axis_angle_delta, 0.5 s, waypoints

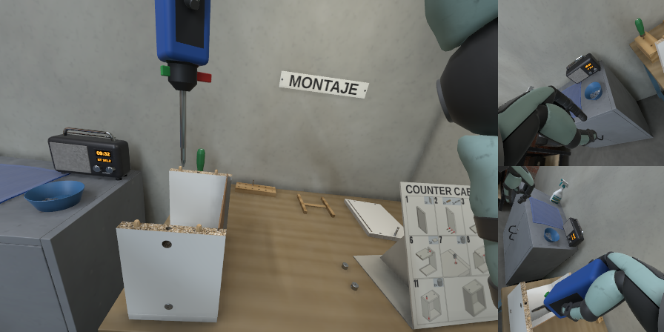R 460 -79 483, 0 0 -100, 99 17 0, 37, tips 12 13 104, 17 63 105, 3 62 106. L 560 198 383, 0 0 -100, -100 0 0, 9, tips 12 -24 105, 13 -54 105, 5 -37 62. Base. Head -28 7. Camera 226 -44 409, 82 -46 -35, -45 -89 12

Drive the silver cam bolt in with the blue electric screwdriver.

right position: -0.1 0.0 0.1; rotation: -0.98 -0.09 -0.19 0.1; gripper: 2.2; thumb: -0.1 1.6 -0.3; index: 0.0 -0.4 -0.1; middle: 0.1 -1.6 -0.6
left position: -0.1 0.0 0.0; gripper: 1.0; thumb: 0.0 0.0 0.0; index: 0.0 0.0 0.0; middle: 0.0 0.0 0.0
base: -11.6 -1.4 -15.4
head: 0.1 0.0
